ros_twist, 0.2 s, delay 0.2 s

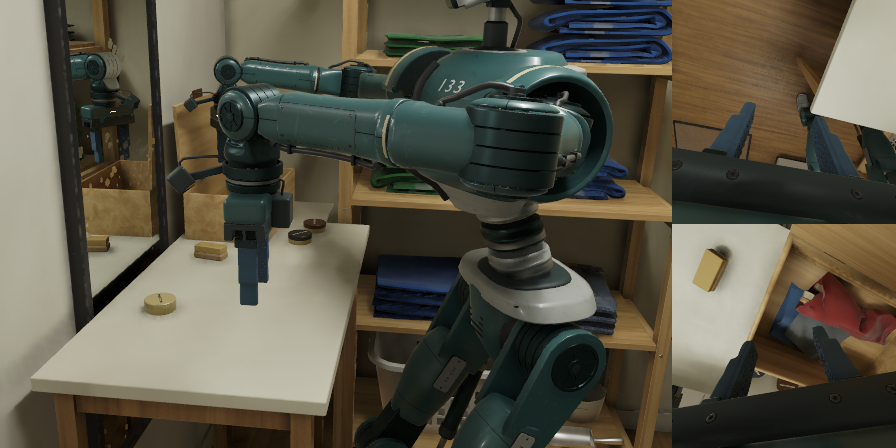R 409 -569 191, 2 -2 -100, 28 -96 2, 60. L 441 258 217, 0 -1 -100, -30 -95 1, 60. Base. Camera 527 1045 542, -22 -93 -30, -97 22 2

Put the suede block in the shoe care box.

right_twist: {linear: {x: 0.051, y: 0.122, z: -0.020}, angular: {x: -0.01, y: 0.05, z: -0.59}}
right_gripper: {position: 0.060}
left_twist: {linear: {x: 0.000, y: 0.000, z: 0.000}, angular: {x: 0.00, y: 0.00, z: 0.00}}
left_gripper: {position: 0.060}
cmd_vel: {linear: {x: 0.000, y: 0.000}, angular: {z: 0.00}}
